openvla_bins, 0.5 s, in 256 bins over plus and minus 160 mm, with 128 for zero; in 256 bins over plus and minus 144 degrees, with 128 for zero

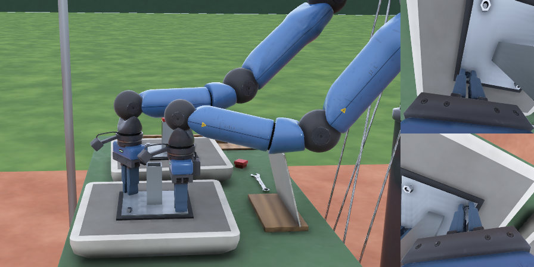R -183 145 1434, -1 97 25, -62 -20 76, 12. L -47 174 1327, -1 97 25, -13 -25 96, 12. Base. Camera 587, 1 -97 -25

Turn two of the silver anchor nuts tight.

128 128 128 128 129 128 73 128 128 129 128 129 128 73 128 128 128
